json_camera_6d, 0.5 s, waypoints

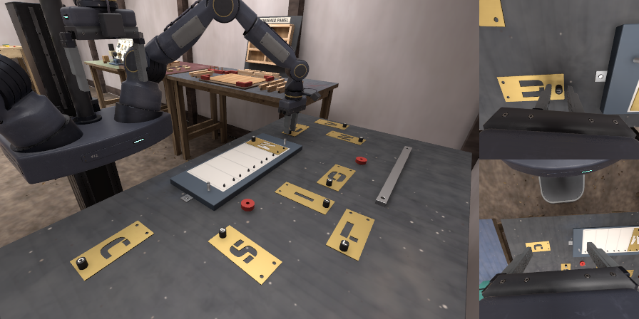R -249 -161 483, -1 88 48, 63 -37 69, 110. L 197 -120 947, -1 88 48, -74 32 -60, 30. Base. Camera 372, 0 -88 -48
{"right": {"position": [-0.249, -0.161, 0.483], "rotation": [-0.780, -0.306, 0.546, 0.626, -0.373, 0.685], "gripper": 0.110}, "left": {"position": [0.197, -0.120, 0.947], "rotation": [0.677, 0.360, -0.642, -0.736, 0.321, -0.596], "gripper": 0.030}, "base": [0.000, 0.000, 0.000]}

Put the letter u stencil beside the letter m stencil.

{"right": {"position": [-0.249, -0.161, 0.483], "rotation": [-0.780, -0.305, 0.546, 0.626, -0.374, 0.685], "gripper": 0.110}, "left": {"position": [0.197, -0.116, 0.949], "rotation": [0.677, 0.352, -0.646, -0.736, 0.322, -0.595], "gripper": 0.000}, "base": [0.000, 0.000, 0.000]}
